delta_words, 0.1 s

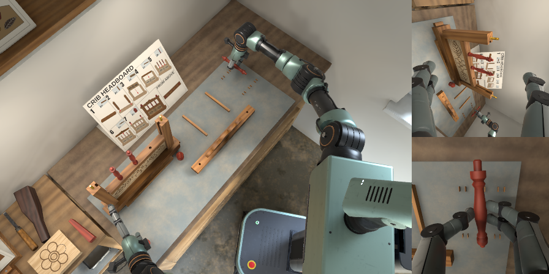R 133 1313 871, -10 99 4, 61 3 79, 13, tips 0 -15 145, 12 15 146, -12 15 146. L -243 1014 115, -45 58 68, -32 -82 48, 126, tips 0 75 145, 12 -74 147, -12 -74 147. Base. Camera 1415, 0 93 36, 100 0 0

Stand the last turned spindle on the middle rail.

R left 54 up 34 near 13 tipaway 2 ccw 4 tipleft 6 close 13t500520491i500485494m500484494 L right 0 tipaway 0t500500500i500500500m500500500 B500500500
